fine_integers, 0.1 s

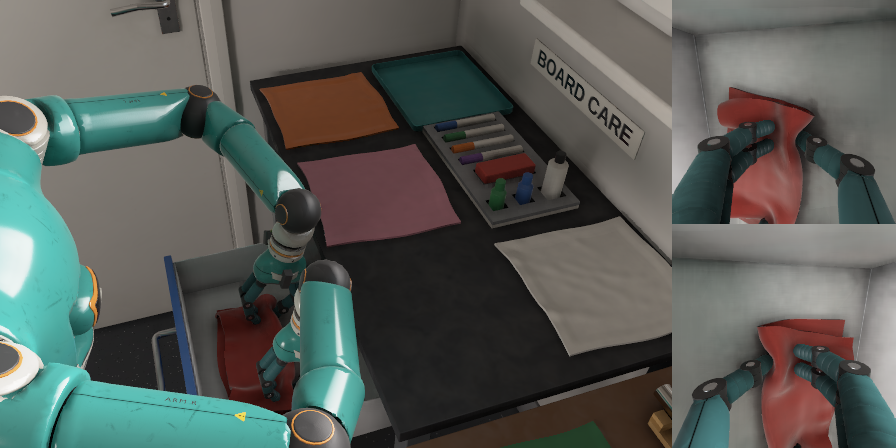R 417 -79 705, -30 1 -95, -95 -1 30, 22, tips 0 -21 145, 12 18 147, -12 19 147. L 421 84 704, -31 0 -95, 95 0 -31, 21, tips 0 20 146, 12 -18 146, -12 -18 146. Base. Camera 323 -682 1622, 21 70 -68, 95 -30 -1
41740,-7904,70477,20711,-20451,-3293,2205,0,-2054,14535,1151,1845,14650,-1152,1876,14671,42119,8378,70446,-20511,-20548,3251,2122,0,2024,14561,1151,-1805,14644,-1152,-1811,14641,0,0,0

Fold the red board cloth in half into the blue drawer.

42112,-7908,70484,20803,-20538,-3115,2871,0,-2390,14527,1152,2246,14648,-1151,2273,14669,42453,8387,70456,-20616,-20657,3023,2762,0,2367,14560,1152,-2256,14648,-1152,-2133,14651,26,1,0
